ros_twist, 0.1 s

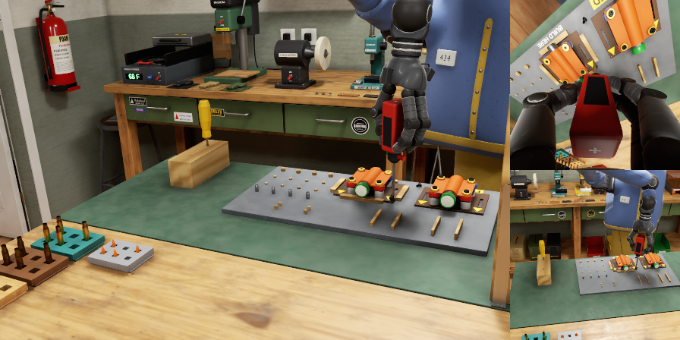R 574 96 155, 14 -2 -99, 21 98 1, 36, tips 0 -29 177, 15 29 178, -15 30 178. Camera 1516 794 515, -59 -74 -34, -77 64 -6

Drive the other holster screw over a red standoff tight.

twist: {linear: {x: 0.011, y: 0.019, z: 0.001}, angular: {x: 0.00, y: 0.00, z: 0.00}}
gripper: {position: 0.021}
thumb: {thumb_x: 0.000, thumb_y: 0.000, thumb_z: 0.000}
index: {index_x: 0.000, index_y: 0.000, index_z: 0.000}
middle: {middle_x: 0.000, middle_y: 0.000, middle_z: 0.000}
